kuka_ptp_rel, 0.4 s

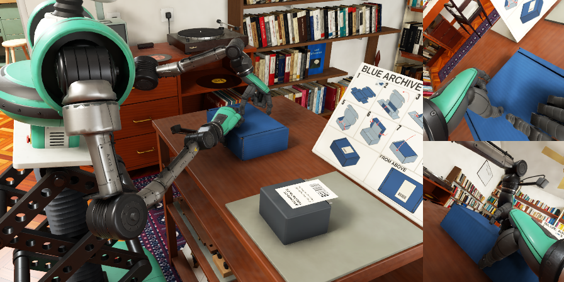R joints 6 25 -31 117 -2 -12 22, 503 -2 794, 63 44 -64, 54 34 77, 76, tips 16 -17 121, 15 104 124, 6 44 74, -10 40 66, -21 39 60. L joints 62 13 -44 80 36 -87 27, 598 21 810, -24 -2 -97, -93 28 22, 46, tips 13 -9 125, 13 -95 124, 6 -44 70, -10 -41 62, -21 -40 57. Torso joints 181. Base. Camera -4 -962 1298, 37 81 -46, 91 -42 -2

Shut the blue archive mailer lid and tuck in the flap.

R: PTP_REL {A1 -1.77, A2 0.17, A3 0.18, A4 2.22, A5 -0.18, A6 -1.51, A7 -0.09}
R: GRIP(57.1)
R: SET_thumb({thumb_x -1.8, thumb_y 0.8, thumb_z -0.3})
L: PTP_REL {A1 1.97, A2 -0.95, A3 0.20, A4 -2.06, A5 0.31, A6 -1.14, A7 -0.35}
L: GRIP(30.7)
